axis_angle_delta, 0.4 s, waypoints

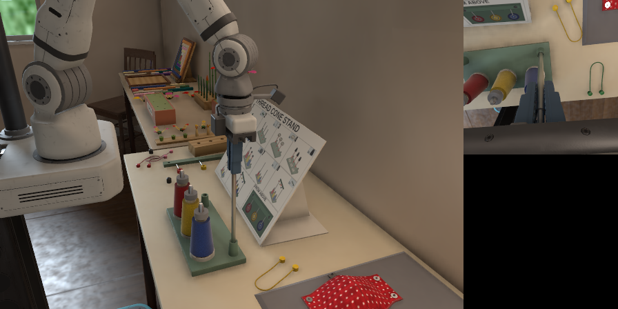R 389 -262 244, 0 0 -100, 0 -100 0, 9. Base. Camera 156 -894 576, 31 86 -41, 94 -34 1

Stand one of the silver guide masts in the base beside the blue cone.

position: 0.0 0.0 -1.0; rotation: 0.50 -0.86 -0.09 0.1; gripper: 0.0
base: 0.0 0.0 0.0
